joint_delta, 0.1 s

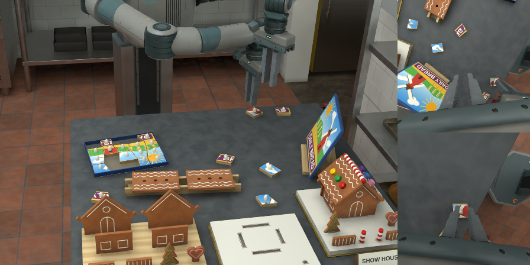R joints 88 -10 -91 84 -92 90 -1, 502 203 59, -1 -1 -100, -100 -8 1, 22. L joints 112 23 -105 75 111 -90 -22, 701 149 238, 0 -1 -100, -94 -34 0, 22. Torso joints 669. Base. Camera 2128 -719 1048, -78 35 -52, 39 92 3

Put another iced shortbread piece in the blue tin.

R494477495466490490489500 L500499500497498498498500 B500500500
